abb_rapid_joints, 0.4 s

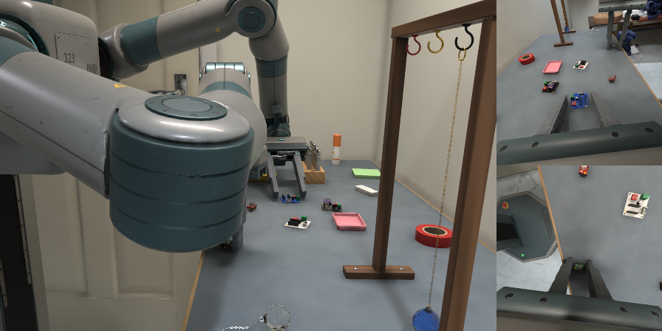R joints 75 41 -78 136 -97 99 23, 419 -164 12, 0 1 -100, 94 -34 0, 32. L joints 111 -21 147 114 101 94 -171, 553 89 20, 10 -83 -54, -99 -12 0, 54. Torso joints 592. Camera 457 -789 294, 0 97 -24, 100 0 1
T_ROB_R: MoveAbsJ [74.6,41.4,-78.3,136.5,-97.3,99.0,23.3], vmax, fine, tool0;
T_ROB_R: g_MoveTo 31.8;
T_ROB_L: MoveAbsJ [111.0,-20.9,146.9,113.5,100.9,94.1,-170.5], vmax, fine, tool0;
T_ROB_L: g_MoveTo 54.0;
Set_torso [591.9];

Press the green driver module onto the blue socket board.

T_ROB_R: MoveAbsJ [75.5,41.4,-77.6,136.6,-95.8,99.3,23.5], vmax, fine, tool0;
T_ROB_R: g_MoveTo 22.6;
T_ROB_L: MoveAbsJ [110.6,-20.9,146.9,113.3,101.2,93.9,-170.6], vmax, fine, tool0;
T_ROB_L: g_MoveTo 44.3;
